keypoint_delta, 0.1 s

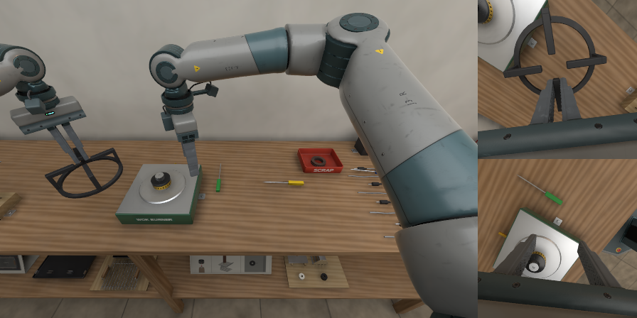R -138 374 427, -1 100 1, 39 1 -92, 80. L -473 376 449, -1 100 0, -71 0 -70, 12. Base. Head -15 40. Camera 544, 0 65 76, 100 0 0

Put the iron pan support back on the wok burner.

R572499494495502495508500501 L570484505510499506494499490 B500500500 E500500
